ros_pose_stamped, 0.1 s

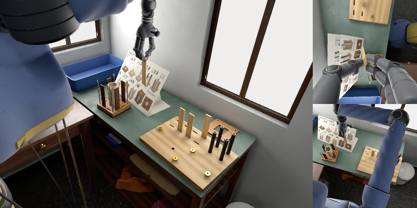R 758 10 1129, -7 1 -100, -98 19 7, 0, tips 0 -13 175, 15 10 177, -15 10 177. Camera -178 -670 1611, 70 44 -56, 56 -83 5
pose: {position: {x: 0.7584, y: 0.0096, z: 1.1288}, orientation: {x: 0.636, y: -0.771, z: -0.026, w: 0.022}}
gripper: {position: 0.0003}
thumb: {thumb_x: 0.0000, thumb_y: -0.0126, thumb_z: 0.1754}
index: {index_x: 0.0152, index_y: 0.0100, index_z: 0.1773}
middle: {middle_x: -0.0152, middle_y: 0.0103, middle_z: 0.1773}

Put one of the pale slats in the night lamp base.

pose: {position: {x: 0.7519, y: 0.0762, z: 1.1476}, orientation: {x: 0.639, y: -0.768, z: -0.027, w: 0.022}}
gripper: {position: 0.0000}
thumb: {thumb_x: 0.0000, thumb_y: 0.0033, thumb_z: 0.1677}
index: {index_x: 0.0152, index_y: -0.0021, index_z: 0.1719}
middle: {middle_x: -0.0152, middle_y: -0.0019, middle_z: 0.1713}
